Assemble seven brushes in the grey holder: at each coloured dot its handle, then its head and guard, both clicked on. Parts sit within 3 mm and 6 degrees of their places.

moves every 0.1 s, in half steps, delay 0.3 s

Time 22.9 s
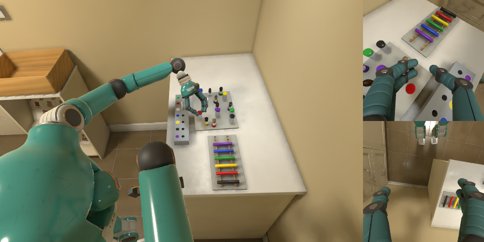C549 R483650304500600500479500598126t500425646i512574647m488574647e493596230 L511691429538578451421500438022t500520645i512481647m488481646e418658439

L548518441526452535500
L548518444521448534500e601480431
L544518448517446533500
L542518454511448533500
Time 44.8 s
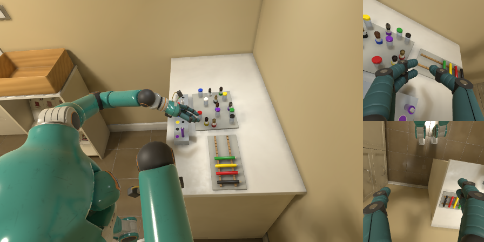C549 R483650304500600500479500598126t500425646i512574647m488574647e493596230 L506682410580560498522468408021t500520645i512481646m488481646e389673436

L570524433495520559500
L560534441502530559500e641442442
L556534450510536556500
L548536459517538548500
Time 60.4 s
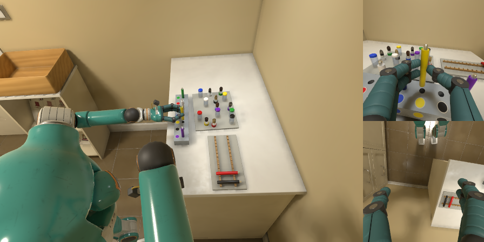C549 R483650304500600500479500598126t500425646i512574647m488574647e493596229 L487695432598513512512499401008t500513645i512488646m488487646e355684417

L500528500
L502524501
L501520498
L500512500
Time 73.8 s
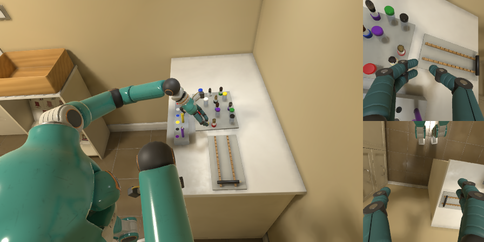C549 R483650304500600500479500598126t500425646i512574647m488574647e493596230 L515692413553584487513477403021t500519645i512482647m488481646e413669436

L543514387510524537500
L543514384514516533500
L540516382517510530500
L539516383519504527500
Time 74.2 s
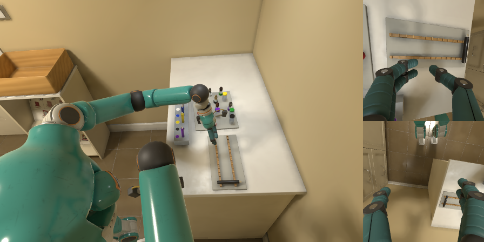C549 R483650304500600500479500598126t500425646i512574647m488574647e493596230 L524696390520596479498479402021t500519645i512482647m488481646e441664424

L537518385522498524500
L531518398520494520500
L524518426515494513500
L512514461510496506500
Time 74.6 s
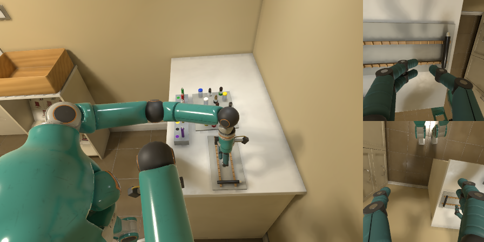C549 R483650304500600500479500598126t500425646i512574647m488574647e493596230 L532700365497599490496490401021t500519645i512482647m488481646e464658400

hold
L500502500500500500500
hold
hold
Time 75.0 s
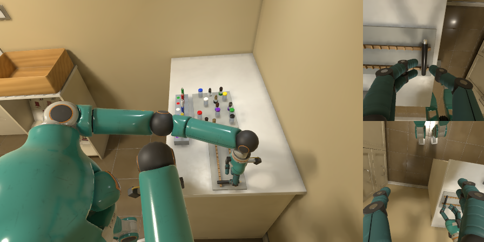C549 R483650303500600500479500598126t500425646i512574647m488574647e493596230 L536703352488599500499500400021t500520645i512482647m488481646e474650377

L500510500
L498528499500498500500
L497540497
L500542497500498500500
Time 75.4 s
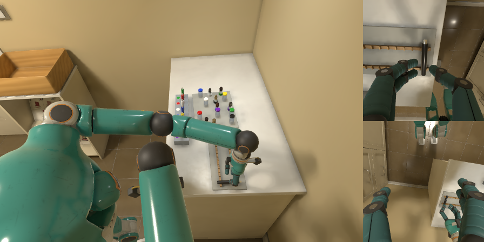C549 R483650304500600500479500598126t500425646i512574647m488574647e493596230 L536703352488599500499500400021t500520645i512482647m488481646e474650377

L501532498
L500520500i500501500
Lt500496500i500505500m500505500
hold
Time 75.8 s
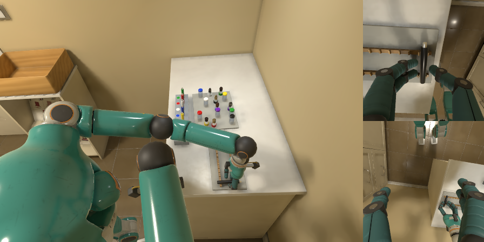C549 R483650304500600500480500598126t500425646i512574647m488574647e493596230 L536712351488599500501500400021t500520645i512482647m488481646e473653376

L500500500t500496500i500505500
Lt500496500i500505500m500505500
Lt500496500m500505500
Lt500499500i500501499m500501500
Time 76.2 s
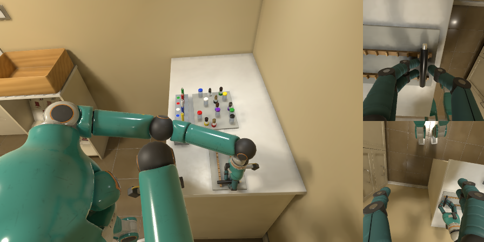C549 R483650304500600500479500598126t500425646i512574647m488574647e493596229 L536713352488599500501500400014t500516645i512485647m488485647e473654375

Lt500496498i500504498m500503498
Lt500491496i500508497m500507497
Lt500489495i500510496m500509496
hold
L495490503497502495500
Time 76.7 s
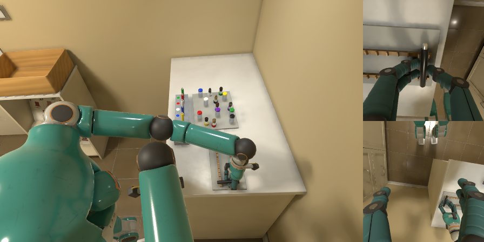C549 R483650304500600500479500598126t500425646i512574647m488574647e493596229 L536713352488599500501500400011t500515645i512487647m488487647e473654375

L484476510493502484500
L472470521489504475500e460536600
L462472526488506471500e446540607
L457476526485506469500
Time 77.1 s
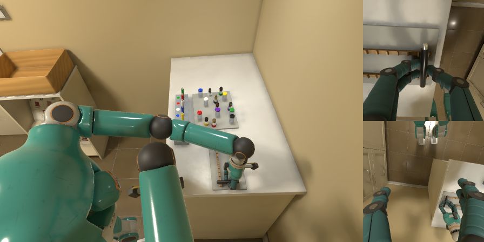C549 R483650303500600500479500598126t500425646i512574647m488574647e493596229 L536712351489599499500499400009t500514645i512488646m488487646e472655377

L454480526483506465500
L449474535479510456500
L437476543477512449500
L429478550477512447500
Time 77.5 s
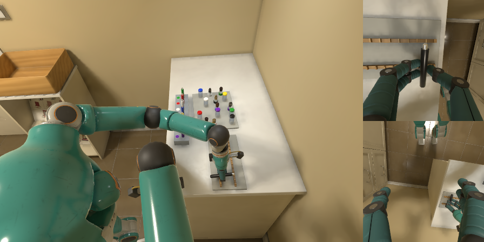C549 R483650304500600500479500598126t500425646i512574647m488574647e493596229 L528707356510599491496492400009t500514645i512488646m488487646e461665399

L426476553478512445500
L424476556481512445500
L421478562484510447500
L423476566489506451500
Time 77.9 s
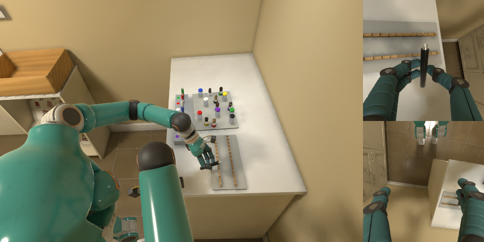C549 R483650304500600500479500598126t500425646i512574647m488574647e493596229 L514701366547584473481480404009t500514645i512488646m488487646e435675421

L422476570493502452500e322460530
L424474574496496455500e331448517
L424474577501488459500e342452494
L426474584504478461500e351476463
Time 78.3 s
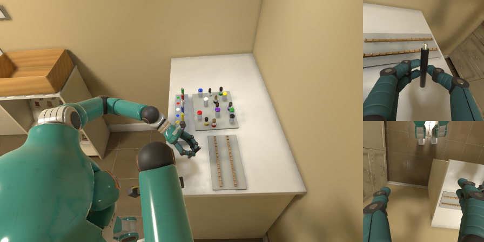C549 R483650304500600500479500598126t500425646i512574647m488574647e493596229 L498695379572558462467481407009t500514645i512488646m488487646e396677434

L432474589506470465500e361504435
L444482594505460470500
L460492597506452474500
L497514590507452477500
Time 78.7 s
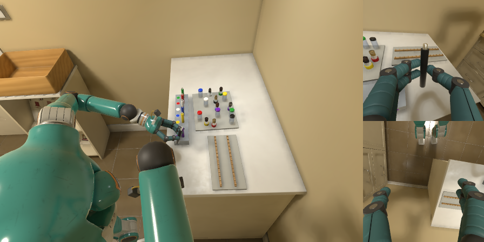C549 R483650304500600500479500598126t500425646i512574647m488574647e493596229 L482688395590534471472492404009t500514645i512488646m488487646e361667433

L539540575506458484500
L558546546502474491500
L554540520500488497500
L533522507
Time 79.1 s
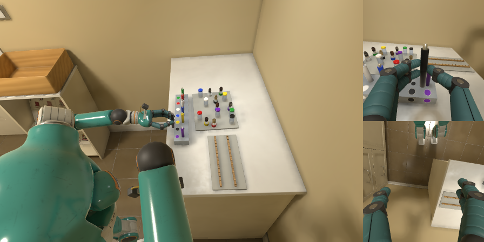C549 R483650303500600500480500598126t500425646i512574647m488574647e493596229 L478688415599516503503499400009t500514645i512488646m488487646e345682411

L513508500
hold
hold
L497514500500500497500
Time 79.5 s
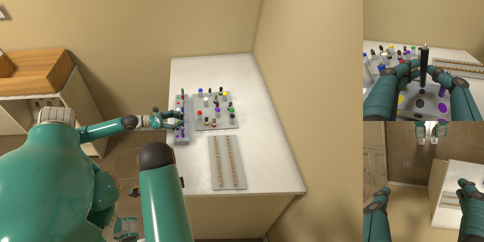C549 R483650304500600500479500598126t500425646i512574647m488574647e493596229 L487694421598514512512500401009t500514645i512488646m488487646e356696401

L494526500500500494500
L497530500
L500526500
L500526500
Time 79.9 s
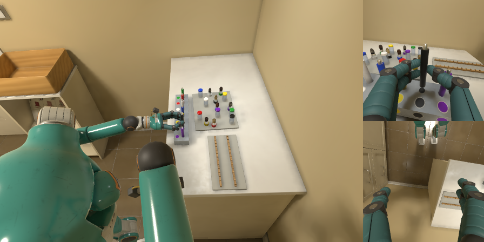C549 R483650304500600500479500598126t500425646i512574647m488574647e493596229 L487695420598513512512500401009t500514645i512488646m488487646e356696401

L500528500
L501526498
L501520498
hold
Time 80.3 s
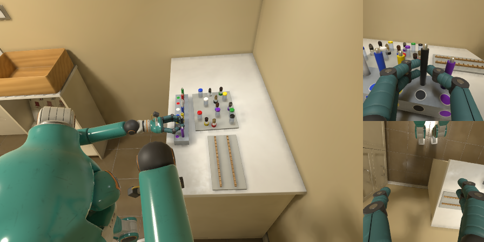C549 R483650304500600500479500598126t500425646i512574647m488574647e493596229 L486702421599511512512499401009t500514645i512488646m488487646e355696400

hold
L500500500
hold
R500498497 Lt500492497i500507498m500506498
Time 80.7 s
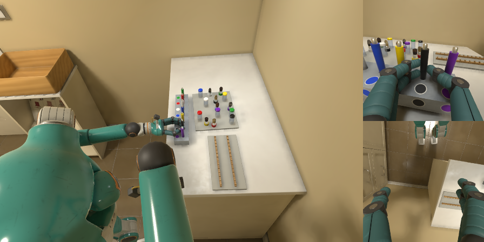C549 R483650304500600500479500598126t500425646i512574647m488574647e493596229 L487706421599511512512499401009t500514645i512488646m488487646e356697400

R490488484 Lt500497499i500502499m500502499
R477478465 Lt500501500i500499500m500499500
R462484436 Lt500502500i500498500m500498500
R451500419 Lt500503500i500497500m500497500
R457516430 Lt500503500i500497500m500496500
R474522454 L496498499i500496500
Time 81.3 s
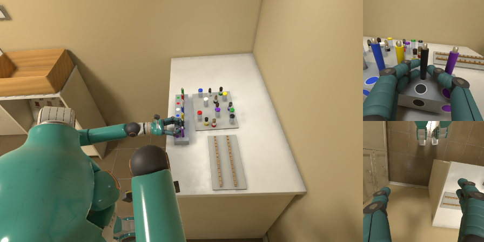C549 R480647298500600500479500598126t500425646i512574647m488574647e491595226 L487706421599511512512499401011t500515645i512486647m488486646e356696400

R488514480 L477486499t500502500
L460468498500502503500t500504500i500495500m500496500
L469444497501514517500t500507500i500494500m500494500
R500500500 L488430498504524532500e488400626
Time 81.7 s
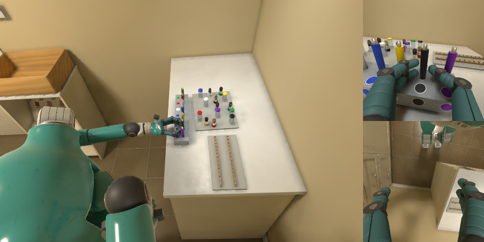C549 R472650285500600500480500598126t500425646i512574647m488574647e485596212 L486705420599511512512499401018t500518645i512483647m488483646e355696400

L503430497509530542500e513374648
L504438495512530544500
R500500500 L504434493512528547500
L503430490513526550500
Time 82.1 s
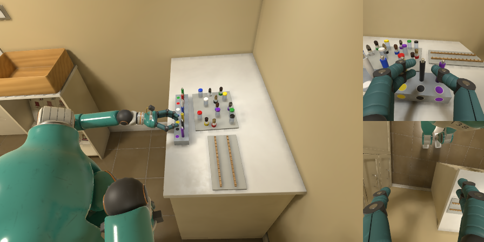C549 R472651285500600500480500598126t500425646i512574647m488574647e485596211 L480693419596527501500503400030t500524645i512477647m488477646e349684413

L506426484514518554500
L504424480513510559500
L502422476510500559500
L499426473506488558500
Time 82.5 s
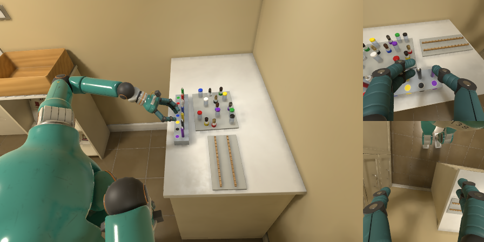C549 R472651285500600500479500598126t500425646i512574647m488574647e485596212 L481681417582556488480508402031t500525645i512476647m488476646e359648439

L498432475502476557500
L495436475500468555500
L495444475500464552500
L495450475499464551500
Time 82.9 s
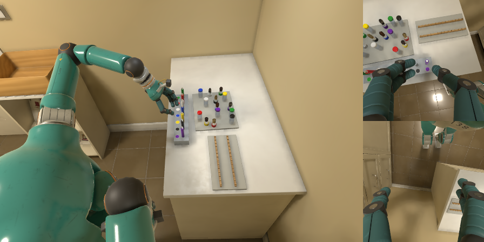C549 R472651285500600500480500598126t500425646i512574647m488574647e485596212 L480666412551586493477505403031t500525645i512476647m488476646e381615445

L495464478496470541500
L496478483494476529500e545464465
L498490493497486516500e527488484
L498498499
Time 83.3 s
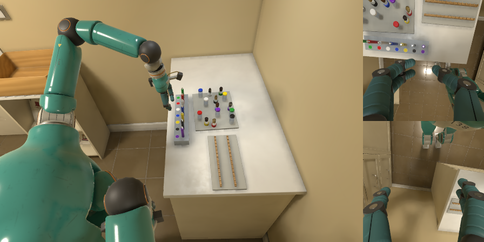C549 R472651285500600500480500598126t500425646i512574647m488574647e485596212 L478653406510599501504501400031t500525645i512476647m488476646e400587433

hold
hold
hold
B500501499
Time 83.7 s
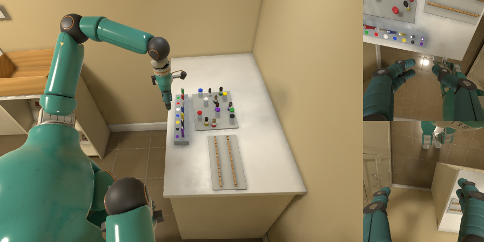C549 R472651285500600500479500598126t500425646i512574647m488574647e485596212 L478651404500600500513500401031t500525645i512476647m488476646e407582428

B500504498
B501508497
B501511495
B501514494
B502517492
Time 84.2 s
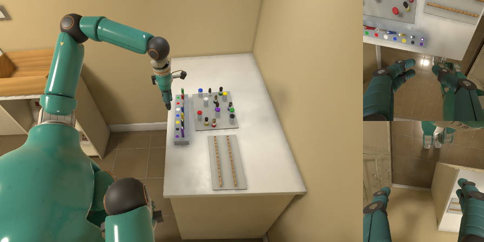C549 R472651285500600500480500598126t500425646i512574647m488574647e484596212 L478651404500600500513500401031t500525645i512476647m488476646e407582429

B502521491
B502523490
B502526489
B503528487
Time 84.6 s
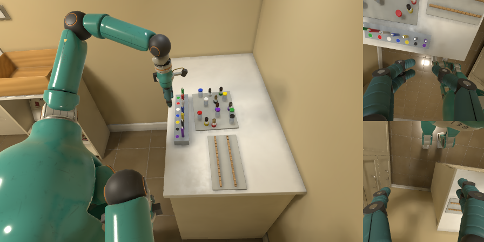C549 R471651290500600500482500598126t500425646i512574647m488574647e482596216 L479651409500600500511500401031t500525645i512476647m488476646e408582434

B503531486
B503533486
B503534485
B504536484
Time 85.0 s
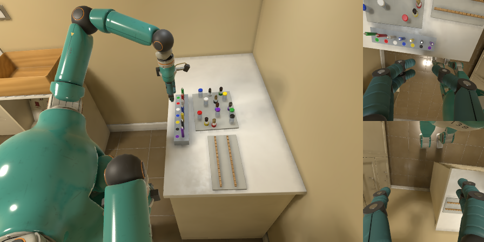C549 R469651298500600500485500599126t500425646i512574647m488574647e478596224 L481651417500600500507500400031t500525645i512476647m488476646e412582445

B504537483
B504538483
B504539483
B504540483
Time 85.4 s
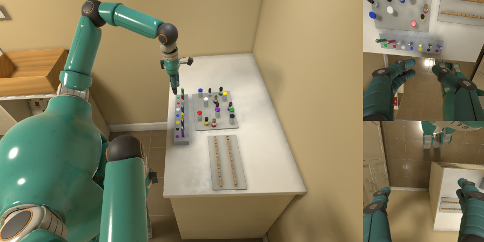C549 R467651309500600500489500599126t500425646i512574647m488574647e473596235 L484651427500600500503500400031t500525645i512476647m488476646e416582459

B504539482
B504538482
L501500498 B504538483
B503538484
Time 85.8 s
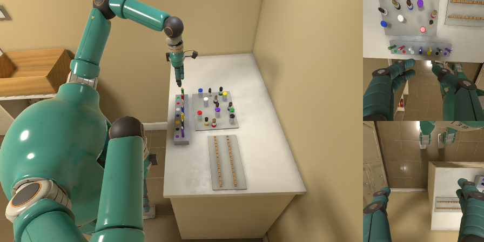C549 R466651323500600500495500600126t500425646i512574647m488574647e467596249 L490651440500600500498500400031t500525645i512476647m488476646e423582475

B503537484
B504535484
B504533485
B503531486
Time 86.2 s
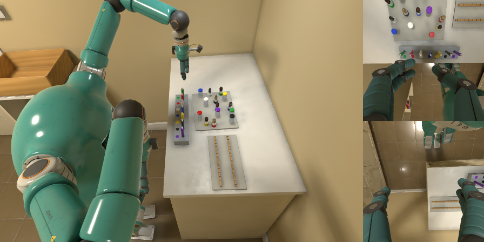C549 R465651336500600500500500600126t500425646i512574647m488574647e463596262 L495651452500600500492500400031t500525645i512476647m488476646e430582490

B502529487
B502527488
B502525489
B502522491
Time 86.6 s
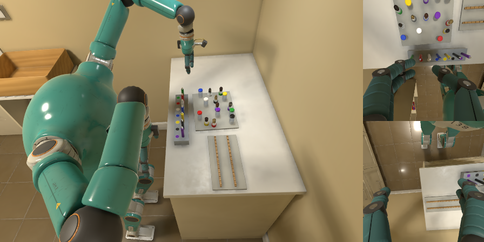C549 R465651348500600500504500600126t500425646i512574647m488574647e459596273 L500651462500600500488500401031t500525645i512476647m488476646e437582503

B502518492
B502515493
B501512494
B501509496
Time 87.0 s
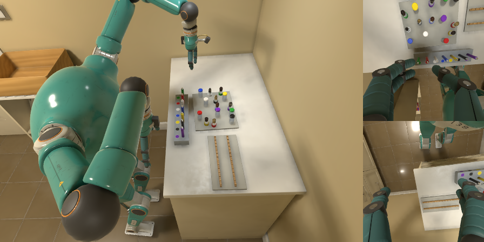C549 R465651357500600500508500600126t500425646i512574647m488574647e457596282 L504651469500600500485500401031t500525645i512476647m488476646e442582512

B500506498
hold
hold
hold
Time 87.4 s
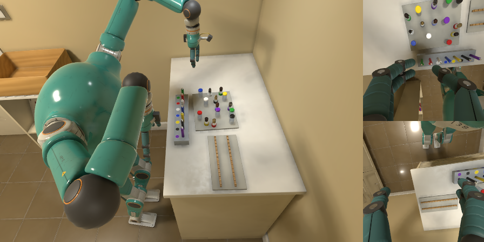C549 R466651361500600500509500600126t500425646i512574647m488574647e456596287 L506651473500600500483500401031t500525645i512476647m488476646e445582517

hold
hold
hold
hold
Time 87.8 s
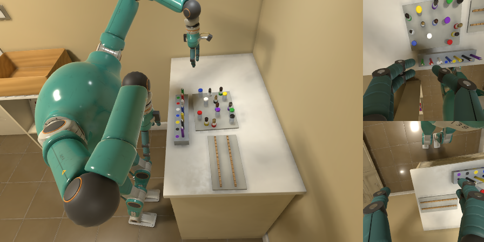C549 R465651361500600500510500600126t500425646i512574647m488574647e456596287 L506651473500600500483500402031t500525645i512476647m488476646e445582517

hold
L498500504504514500500
L497502507509532499500
L494508508514548497500
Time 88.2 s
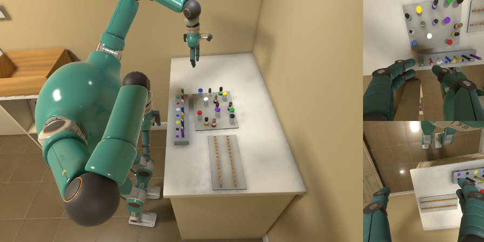C549 R465651361500600500510500600126t500425646i512574647m488574647e456596287 L506651473500600500483500402031t500525645i512476647m488476646e445582517

L492516509518558494500
L491520511517562490500
L492522514515562489500
L492524514514562487500
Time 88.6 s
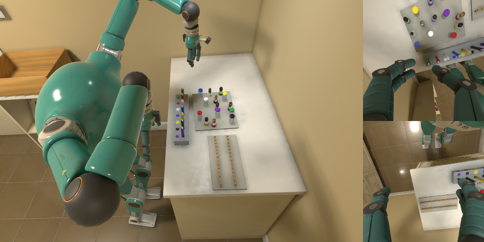C549 R465651361500600500510500600126t500425646i512574647m488574647e456596287 L505652475502600507457508410031t500525645i512476647m488476646e446582517

L492526514513564484500
L492528514512564481500
L492528514507562479500
L493532517501562477500
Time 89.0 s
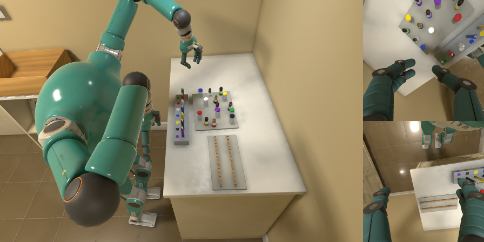C549 R465651361500600500510500600126t500425646i512574647m488574647e456596287 L504657478517597514423522441032t500525645i512476647m488476646e443585522

L495536517498562475500
L497540516492562473500e421648564
L502546516484558471500e407654545
L511556515471552472500e408646522
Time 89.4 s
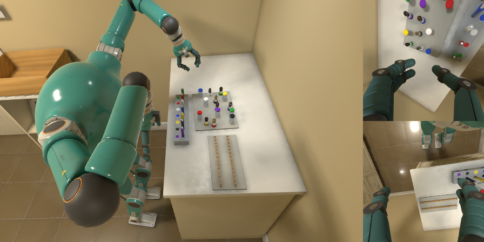C549 R465651361500600500510500600126t500425646i512574647m488574647e456596287 L503664482538593505409538483032t500525645i512476647m488476646e434600534

L527564509459544478500e429624504
L550566491457526488500e492578494
L571564471461512501500e549542493
L571548461480506511500e586508491
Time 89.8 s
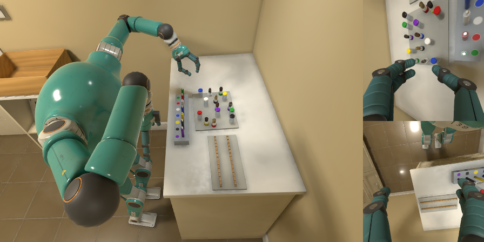C549 R465651361500600500510500600126t500425646i512574647m488574647e456596287 L505674484551581471417555510032t500525645i512476647m488476646e416632544

L562530461497506516500e599494486
L556520465505506519500e597504481
L553518466509508519500e598526470
L550520465517512520500e602534461
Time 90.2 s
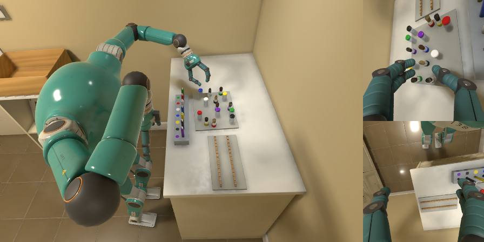C549 R466651361500600500510500600126t500425646i512574647m488574647e456596287 L519686478546573450417555506032t500525645i512476647m488476646e423643542

L552510464523516518500
L553512462525518517500
L557510457532524518500
L563512453540530519500
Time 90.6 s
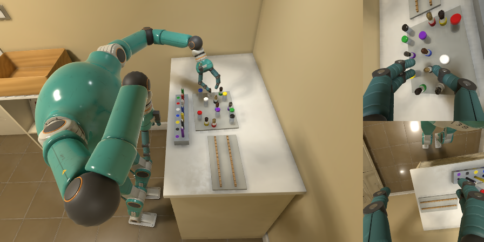C549 R465651361500600500510500600126t500425646i512574647m488574647e456596287 L529690472531583454411542516032t500525645i512476647m488476646e444647536

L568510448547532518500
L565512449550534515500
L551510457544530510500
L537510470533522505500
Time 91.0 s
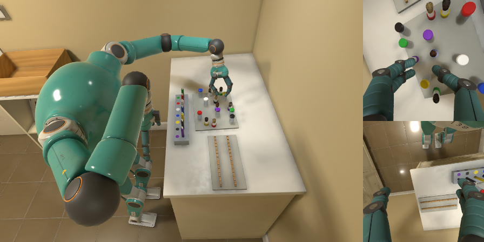C549 R465651361500600500510500600126t500425646i512574647m488574647e456596287 L540693464513594469411525537032t500525645i512476647m488476646e470650520

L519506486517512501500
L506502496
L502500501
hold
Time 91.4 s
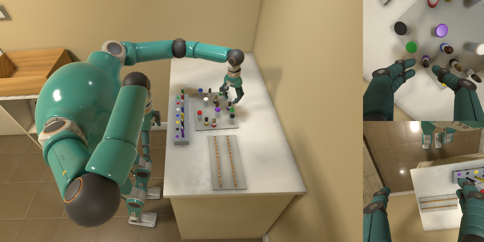C549 R466651361500600500510500600126t500425646i512574647m488574647e456596287 L552696456500600499421500561032t500525645i512476647m488476646e489646496

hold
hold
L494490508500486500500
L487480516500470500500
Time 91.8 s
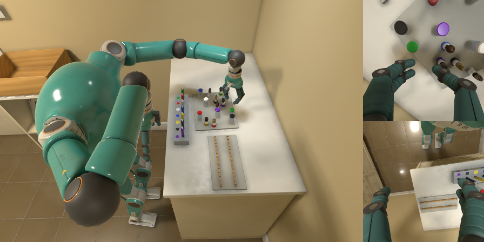C549 R465651361500600500510500600126t500425646i512574647m488574647e456596287 L552696456500600500421500561032t500525645i512476647m488476646e489645494

L481486524500454500500
L474500530499444502500
L472512536499438502500
L473518534500438500500
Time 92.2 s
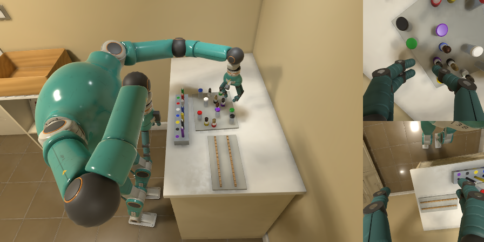C549 R465651361500600500510500600126t500425646i512574647m488574647e456596287 L550693458501600500413501549032t500525645i512476647m488476646e488645497

L480522526500450500500
L486522518500466500500
L492514508500484500500
hold
